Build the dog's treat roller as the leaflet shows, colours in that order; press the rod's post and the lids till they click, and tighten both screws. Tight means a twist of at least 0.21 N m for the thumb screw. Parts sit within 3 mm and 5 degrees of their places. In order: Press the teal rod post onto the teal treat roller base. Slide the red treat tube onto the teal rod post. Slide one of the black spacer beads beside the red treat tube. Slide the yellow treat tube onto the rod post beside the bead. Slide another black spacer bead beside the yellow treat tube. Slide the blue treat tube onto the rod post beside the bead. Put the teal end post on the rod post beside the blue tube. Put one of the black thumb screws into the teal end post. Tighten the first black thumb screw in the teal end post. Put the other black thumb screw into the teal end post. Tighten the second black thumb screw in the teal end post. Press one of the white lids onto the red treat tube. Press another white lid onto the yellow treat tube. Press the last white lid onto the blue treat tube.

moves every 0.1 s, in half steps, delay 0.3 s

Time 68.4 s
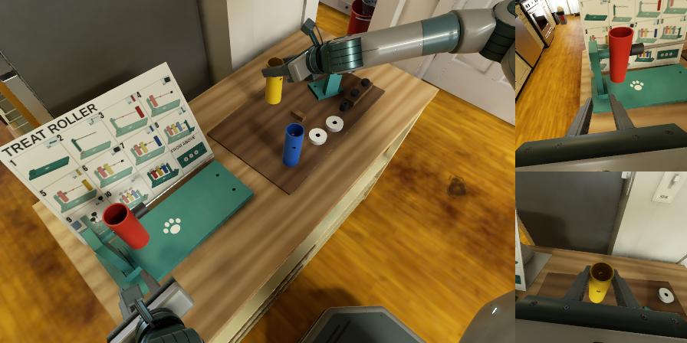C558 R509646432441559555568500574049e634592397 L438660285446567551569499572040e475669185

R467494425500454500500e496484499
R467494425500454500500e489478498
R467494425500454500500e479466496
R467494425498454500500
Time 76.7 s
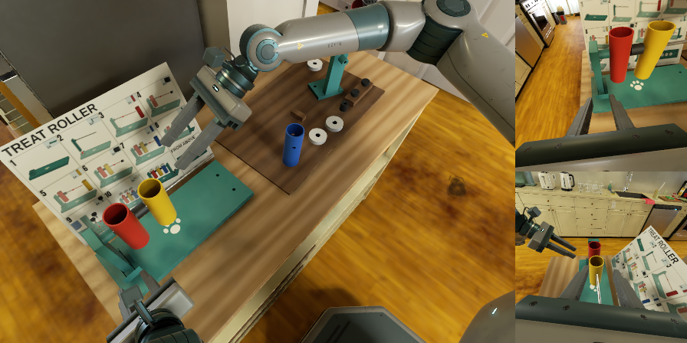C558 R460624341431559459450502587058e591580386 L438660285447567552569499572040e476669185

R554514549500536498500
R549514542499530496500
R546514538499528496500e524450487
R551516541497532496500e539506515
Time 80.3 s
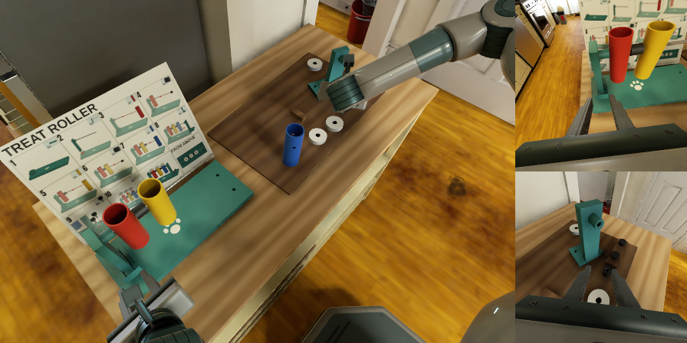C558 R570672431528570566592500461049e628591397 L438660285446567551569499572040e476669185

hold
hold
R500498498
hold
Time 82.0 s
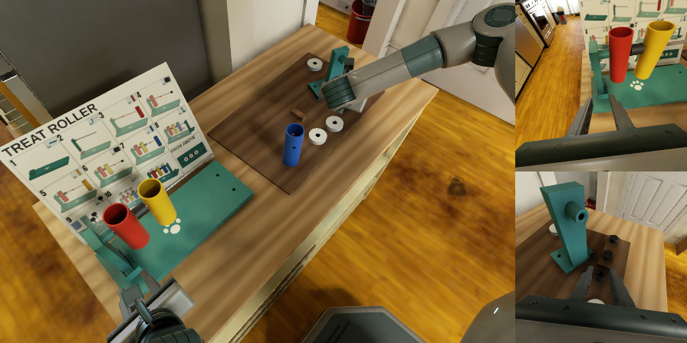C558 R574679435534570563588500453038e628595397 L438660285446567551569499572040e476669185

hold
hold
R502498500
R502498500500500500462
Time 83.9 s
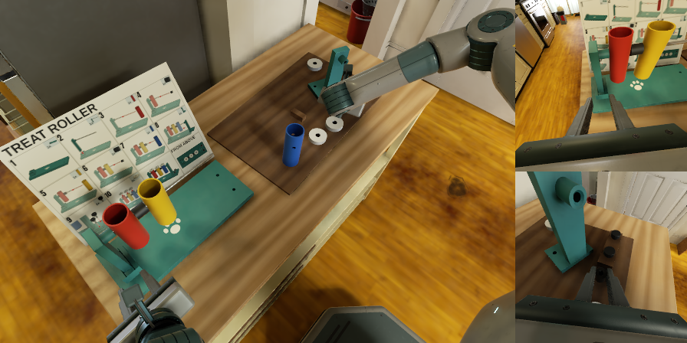C558 R575684437533570564588500453024e627597397 L438660285446567551569499572040e476669184

R428432440477496527500e504460497
R414446431473496531500e495468497
R409450428472494534500e493476497
R409450426472494534500e493480497
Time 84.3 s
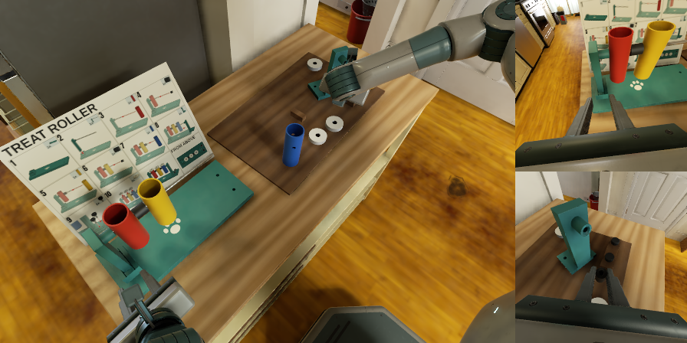C558 R568670432527576559589504454024e631589397 L439660285446567551569499572040e476669184

R409448426470494536500
R409446426470494536500
R409444426470494536500
R407444428472494536500
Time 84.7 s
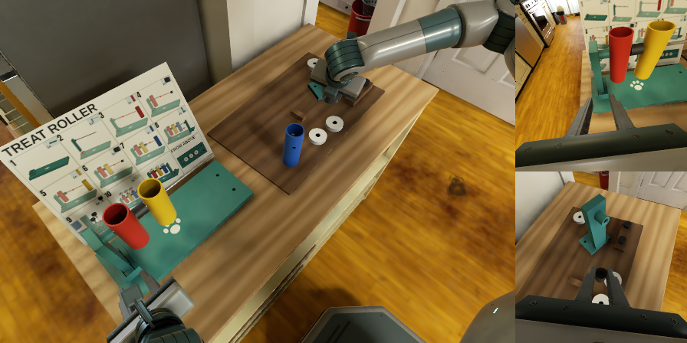C558 R554662421511587548589513456024e630585396 L438660285446567551569499572040e476669185

R409446426472494536500e486496499
R409448426472494534500e486496499
R408448424472494534500e484500499
R406456424472494536500e480510500
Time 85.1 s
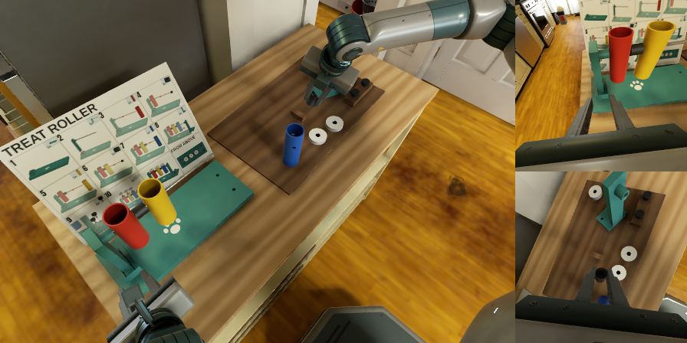C558 R535651406487595529586526455024e629583396 L438660285446567551569499572040e476669185

R406464424470494536500
R406476424470494536500
R408486424470494536500
R406498422472494536500
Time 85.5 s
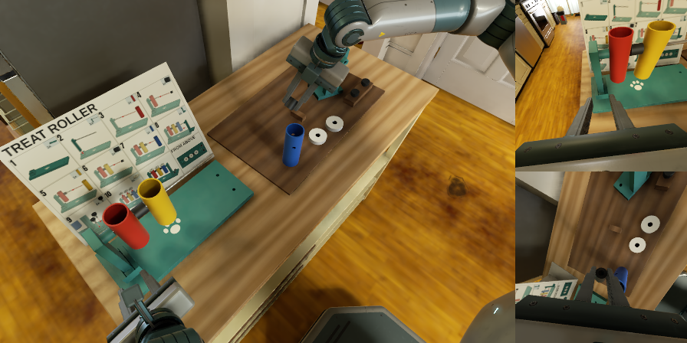C558 R520643394469594514581534453024e626583396 L438660285446567551569499572040e476669185

R406508422472496536500
R406518422472496536500e467562498
R406524422472494536500e462566495
R406526422472494536500
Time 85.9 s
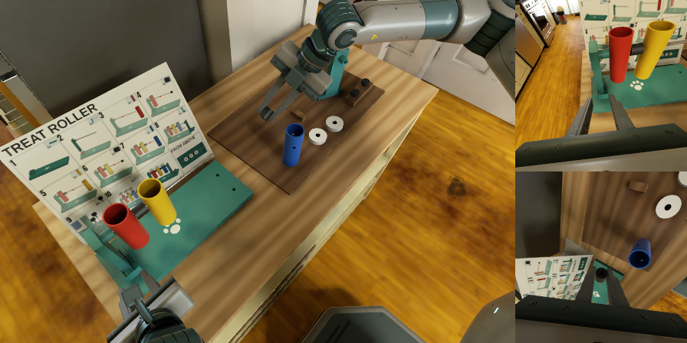C558 R501641379447585494574543448024e620592396 L438660285446567551569499572040e476669184

R411526427474494533500
R439518448482496526500
R473510475490498514500
R497502493
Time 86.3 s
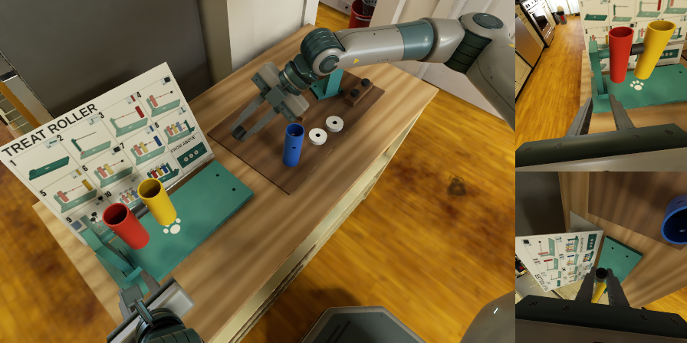C558 R486644367433572481567548443024e615600395 L438660285446567551569499572040e476669185

hold
hold
hold
hold
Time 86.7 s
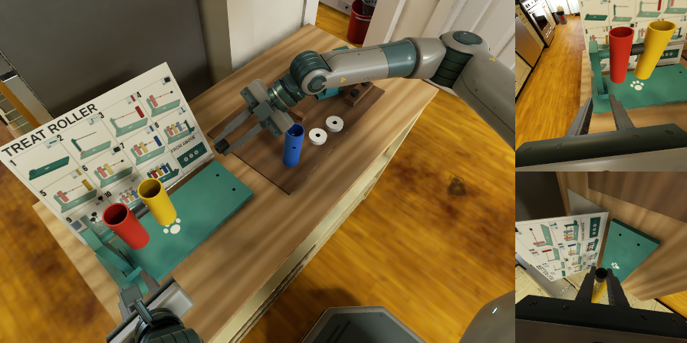C558 R478647361426562474563550440024e612607394 L438660285446567551569499572040e476669185

hold
R502500500
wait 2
R499498496
R497498494
R494498491
R494500491
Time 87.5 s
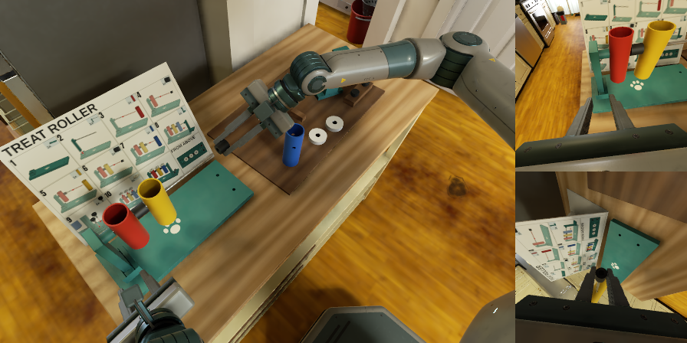C558 R478647361426562474563550440024e612608394 L438660285446567551569499572040e476669185

R492500489
R492500489
R492498489
R494498489
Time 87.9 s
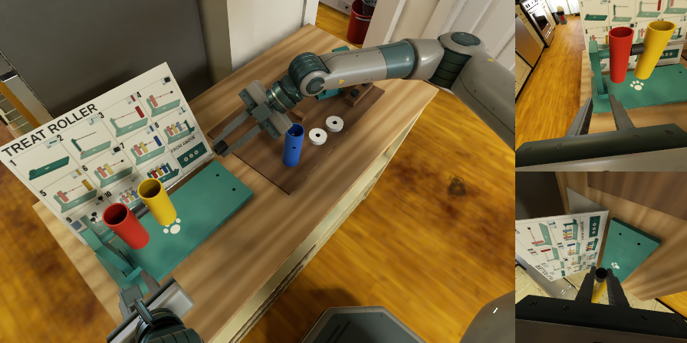C558 R477647360426562474563550440024e610608393 L438660285446567551569499572040e476669185

R494496489
R494498489
R494498489
R494498489
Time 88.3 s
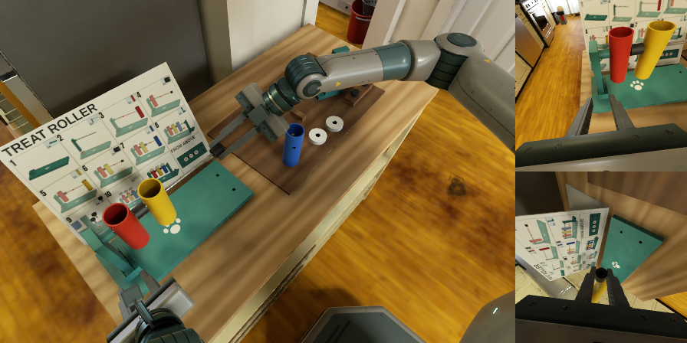C558 R475647358426562474563550440024e609608393 L438660285446567551569499572040e476669185

R494498491
hold
hold
hold
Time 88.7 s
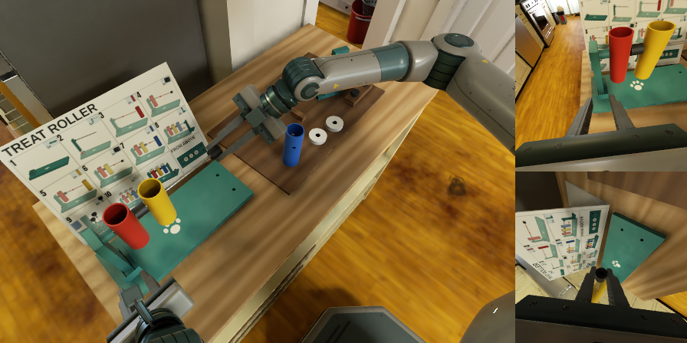C558 R474647357426562474563550440024e607608393 L438660285446567551569499572040e476669185

R489498486
R476498472
R459500455e448494483
R448500443
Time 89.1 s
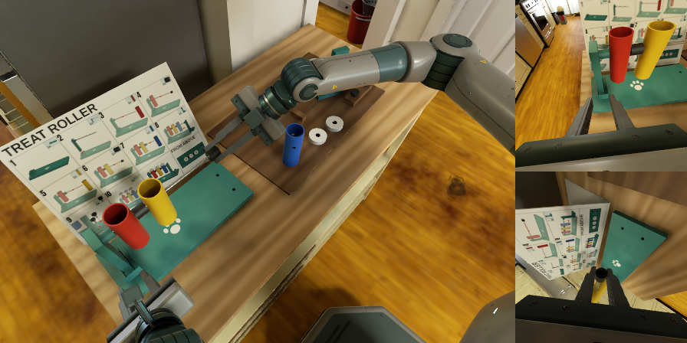C558 R473647356426562474563550440024e606608392 L438660285446567551569499572040e476669185

R443500437
R441500434
R441500434
R443500435
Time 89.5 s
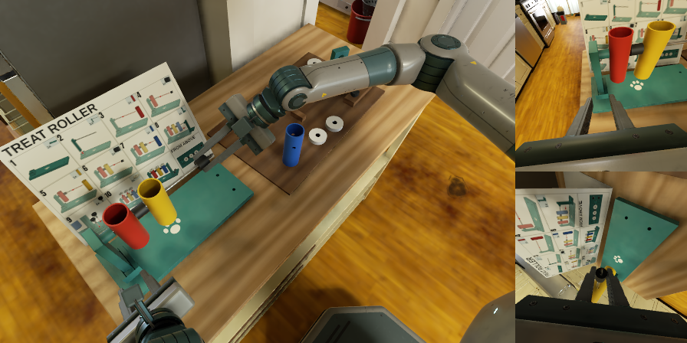C558 R466647348426562474563550440024e599607390 L438660285446567551569499573040e476669185

R453500448
R469498463e459498477
R484498481
hold
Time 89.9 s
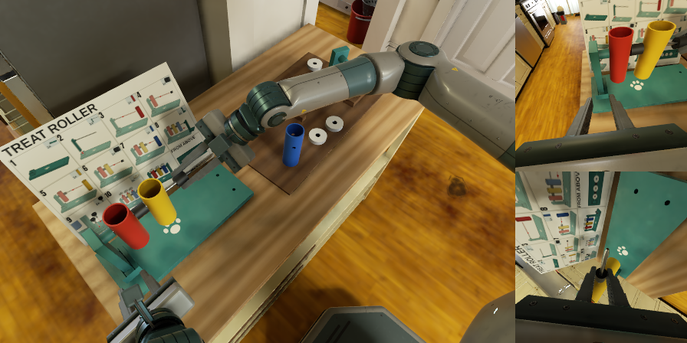C558 R455647337426562474563550441024e586607384 L438660285446567551569499573040e476669185

hold
hold
hold
hold
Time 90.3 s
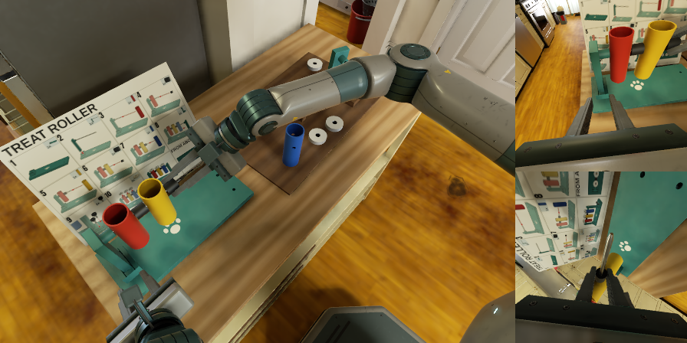C558 R452647333426562474563550440024e581607382 L438660285446567551569499572040e476669184

R504498501
hold
hold
R504498501500500500510
R504498501500500500509
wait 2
R512486500
R529468501
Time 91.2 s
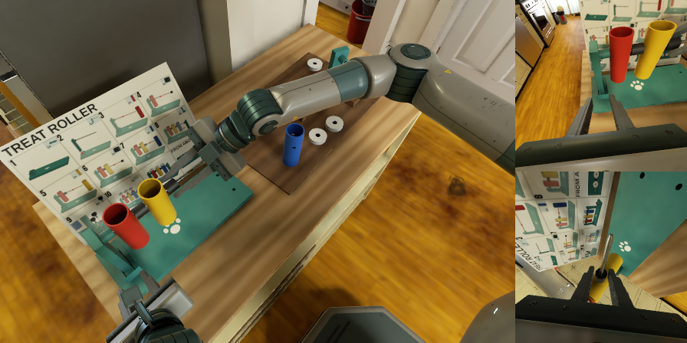C558 R452647333426562474563550440033e581607382 L438660285446567551569499572040e476669184

R545442500
R560422497
R571424499507498497503e541444525
R581448507520494488500e538436519
R583476517529490482504e533432514
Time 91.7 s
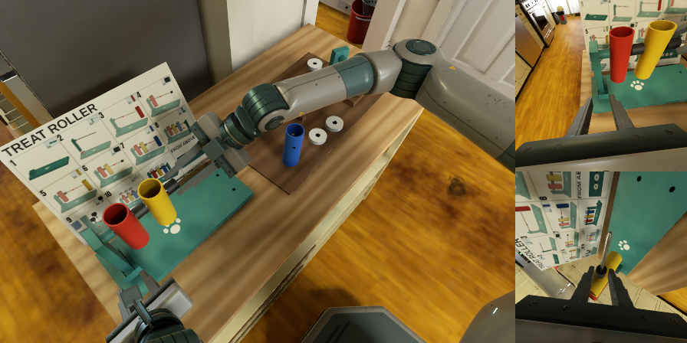C558 R455643334426562474563550440033e584604384 L438660285447567552569499572040e476669184

R578502526534486477500
R573516529536486477503
R571522531538486476500
R571522531538486476504
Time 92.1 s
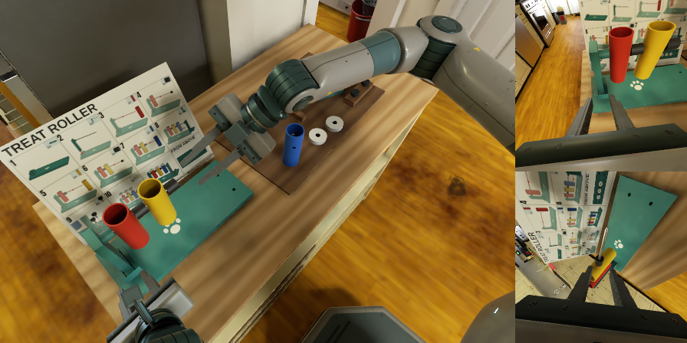C558 R469633335430568479567552447040e592594388 L438660285446567552569499572040e476669184

R571520531538486476500
R571518531538488476503
R571518531538488476500e503454493
R571518531538488476504e500456492
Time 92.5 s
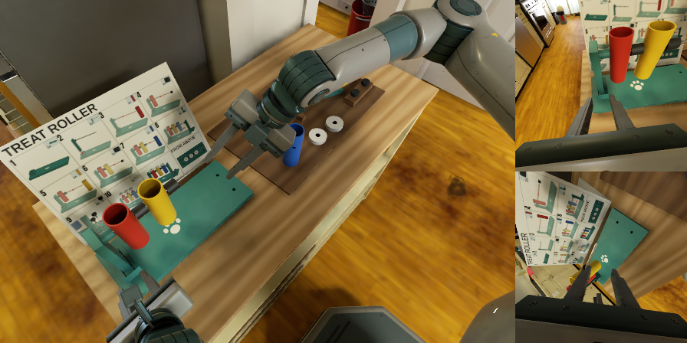C558 R481636340441580490578552465047e595585388 L438660285446567551569499572040e476669185

R571518533538488475500e498458490
R569518534538488475503e496464491
R569516534538488476500e496468491
R569514532538488476504e494472491
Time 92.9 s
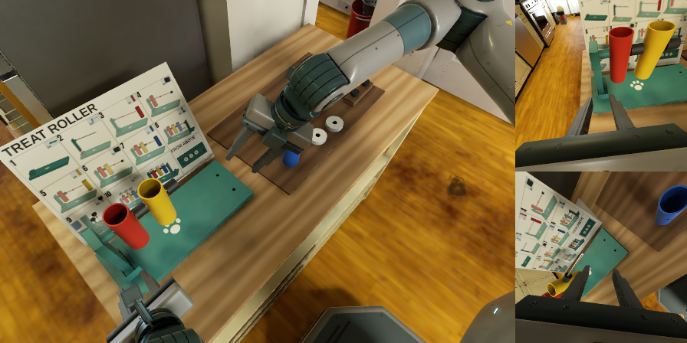C558 R495640347455589508588546486054e597576387 L438660285446567551569499572040e476669184

R569514532538488476500e492474489
R569514532538488476503e490474488
R569514534538488476500e492474489
R569512534538488476504e490474488
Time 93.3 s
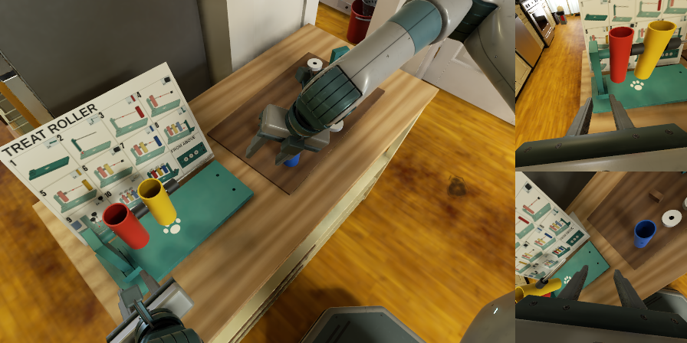C558 R507644353466590526594534502061e596570386 L438660285446567551569499572040e476669184

R567512534536488477500
R567510532536488477503
R567512532538488476500
R556508526531490482500
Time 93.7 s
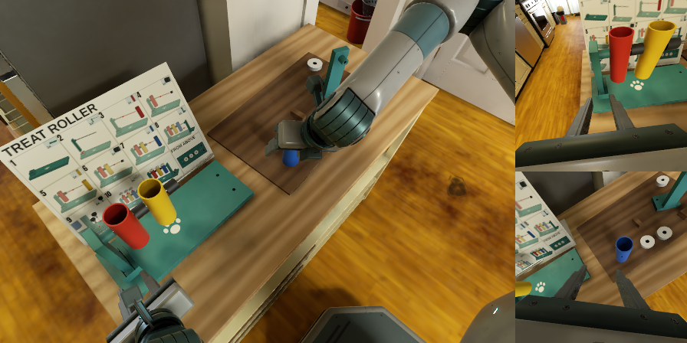C558 R517646358475587543597521515068e596566384 L438660285446567551569499572040e476669185

R534504516518494488500
hold
hold
hold
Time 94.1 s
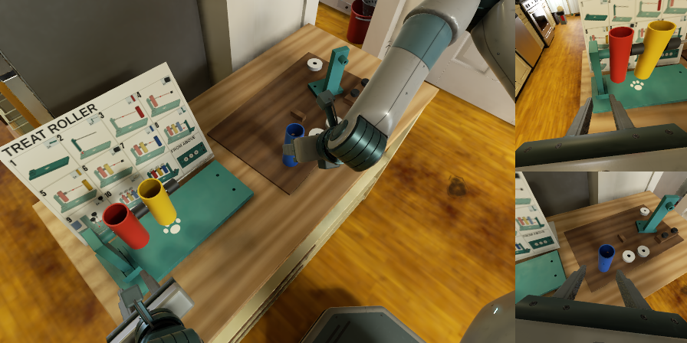C558 R529648364482578560597503525071e593564382 L438660285446567551569499572040e476669185

hold
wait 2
R502500498
hold
hold
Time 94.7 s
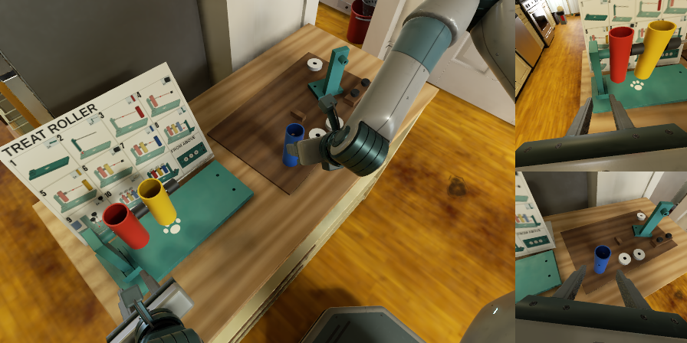C558 R530648365483577562597500526071e593564382 L438660285446567551569499572040e476669185

R504498499
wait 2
R496512521500500500497
R490526543500500500494e512518512
R487536559
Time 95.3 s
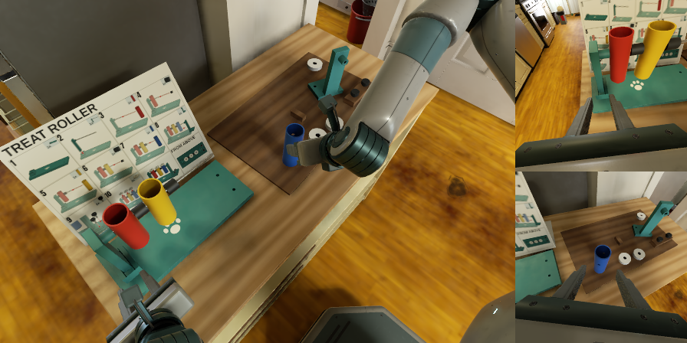C558 R530649364483577562597500526071e593564382 L438660285446567551569499572040e476669185

R488536563500500502497
R488538563
R487536561
R489530551
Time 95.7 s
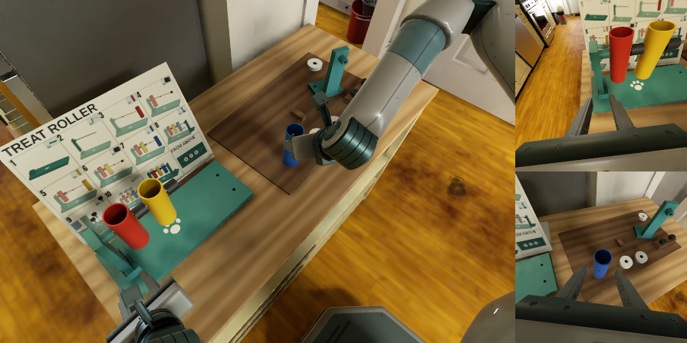C558 R528653372484577562597500526062e594566384 L438660285447567551569499572040e476669185

R493522536
R497510519
hold
R502498502
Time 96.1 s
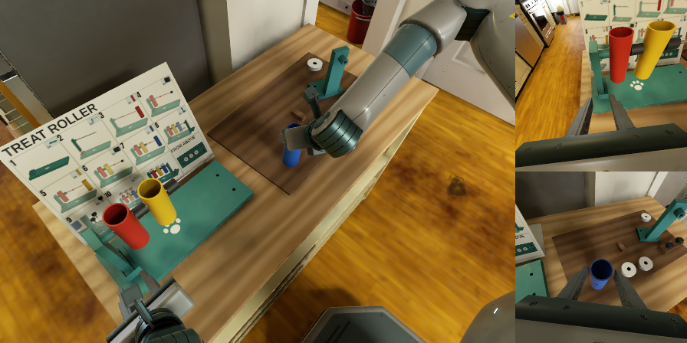C558 R525660382483577562597500526062e598572387 L438660285446567551569499572040e476669184

hold
R502500500502500500460
R502500500500500500460
R502498500500500500460
R502498500500500500490
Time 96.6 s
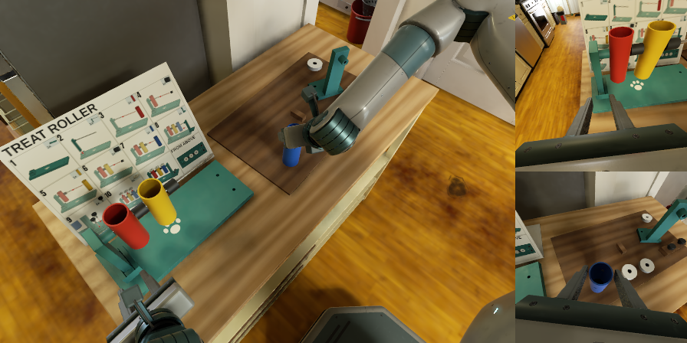C558 R525661384483577562597500526062e599574388 L438660285446567551569499572040e476669184

R502498500500500500490
R502498500500500500490
hold
hold
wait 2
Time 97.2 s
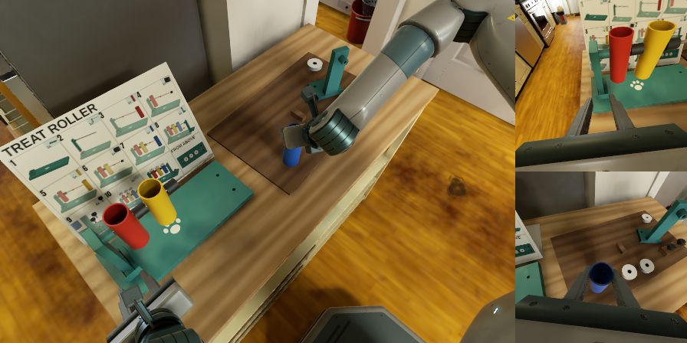C558 R525661384483577562597500526048e599574388 L438660285446567551569499572040e476669185

R502478498e501482496
R502456498500498500500
R493434495500490500500
R486428492500480500500
R476444490500470502500
R471468489500462500500e532484506
R467486488500456500500e532494508
